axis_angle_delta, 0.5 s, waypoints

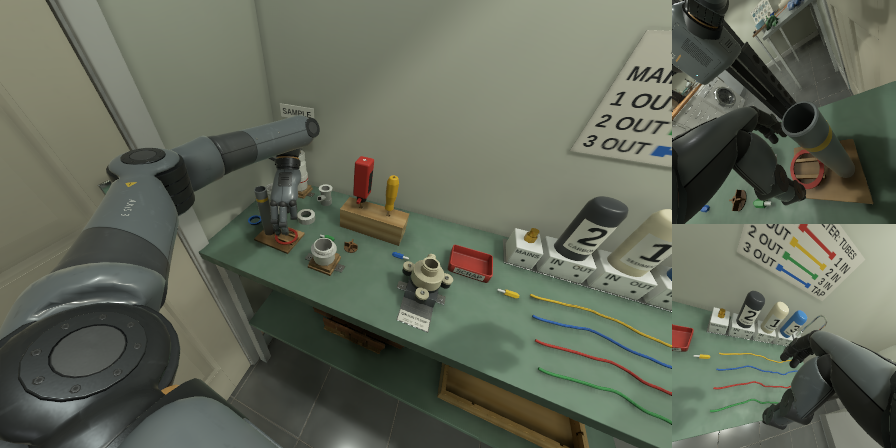R 480 -267 293, 0 1 -100, 87 -49 0, 74, tips 17 1 123, 28 92 125, 6 92 124, -13 40 67. L 526 427 84, 0 0 -100, 88 48 0, 74, tips 17 -1 123, 28 -92 125, 6 -92 124, -13 -40 67. Base. Camera 123 41 544, 66 37 -66, 49 -87 0

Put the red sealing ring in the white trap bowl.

right position: 0.0 0.1 0.0; rotation: -0.98 0.20 -0.09 0.1; gripper: 7.4; thumb: 0.0 0.0 0.0; index: 0.0 0.0 0.0; middle: 0.0 -0.1 0.0; ring: 0.0 0.0 -0.1
left position: -0.1 0.2 -6.0; thumb: 0.0 0.0 0.0; index: 0.0 0.0 0.0; middle: 0.0 0.0 0.0; ring: 0.0 0.0 0.0
